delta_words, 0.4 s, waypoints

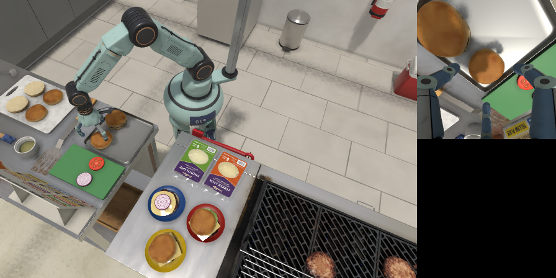R -455 1041 696, 0 100 1, -18 1 -98, 106, tips 0 -61 147, 53 31 147, -53 31 147. Base. Camera 1121, 5 84 54, 100 -5 0

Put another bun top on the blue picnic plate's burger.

R right 1 down 60 near 1 tipaway 0t500500500i500500500m500500500 B500500500
